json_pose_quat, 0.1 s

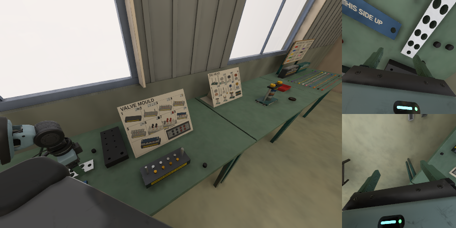R 344 -392 401, 0 0 -100, 0 100 0, 110. L 241 505 103, -1 0 -100, 42 91 0, 82. Base. Head 20 38. Camera 138 30 598, 74 27 -61, 34 -94 0
{"right": {"position": [0.344, -0.392, 0.401], "rotation": [0.001, 0.000, 1.000, 0.000], "gripper": 0.110}, "left": {"position": [0.241, 0.505, 0.103], "rotation": [0.003, -0.217, -0.976, 0.000], "gripper": 0.082}, "base": [0.000, 0.000, 0.000], "head": [0.350, 0.662]}

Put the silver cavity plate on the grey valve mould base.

{"right": {"position": [0.344, -0.392, 0.402], "rotation": [0.002, 0.000, 1.000, 0.000]}, "left": {"position": [0.223, 0.554, 0.093], "rotation": [0.003, -0.289, -0.957, 0.000]}}
